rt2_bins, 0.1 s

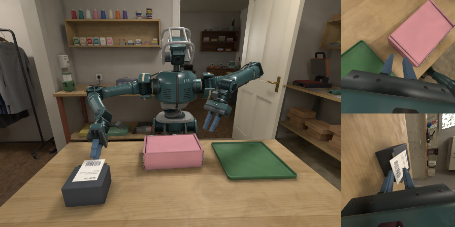R 665 -349 930, 89 7 -45, 45 2 89, 25. L 538 111 982, 31 -43 -85, -81 -59 0, 26. Base. Camera 1244 -84 1303, -94 4 -33, 4 100 0

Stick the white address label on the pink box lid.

0 128 128 128 128 128 128 254 128 128 128 128 128 128 194 128 128 128
